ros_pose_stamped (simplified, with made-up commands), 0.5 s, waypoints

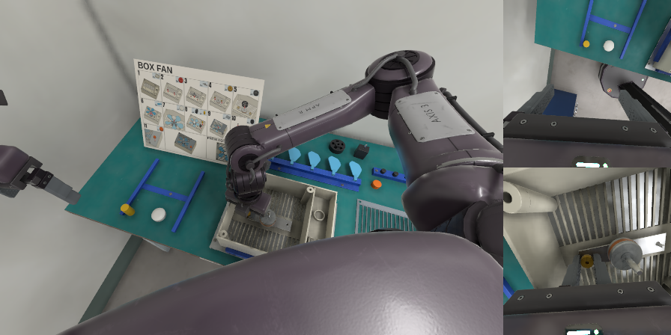R 341 -86 41, 0 0 -100, -69 -72 0, 21. L 400 287 298, 0 -1 -100, -42 -91 0, 110. Base. Camera 121 -21 651, 51 -17 -85, -32 -95 0
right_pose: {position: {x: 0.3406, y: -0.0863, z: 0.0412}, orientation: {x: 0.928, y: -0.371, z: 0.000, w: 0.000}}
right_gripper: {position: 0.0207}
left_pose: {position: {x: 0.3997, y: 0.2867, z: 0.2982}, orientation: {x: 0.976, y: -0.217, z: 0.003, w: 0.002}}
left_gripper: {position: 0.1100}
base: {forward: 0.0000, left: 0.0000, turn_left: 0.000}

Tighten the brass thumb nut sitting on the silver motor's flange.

right_pose: {position: {x: 0.3402, y: -0.0862, z: 0.0408}, orientation: {x: 0.691, y: -0.723, z: 0.000, w: 0.001}}
right_gripper: {position: 0.0004}
left_pose: {position: {x: 0.3998, y: 0.2868, z: 0.2981}, orientation: {x: 0.976, y: -0.217, z: 0.003, w: 0.002}}
base: {forward: -0.0002, left: 0.0001, turn_left: 0.000}
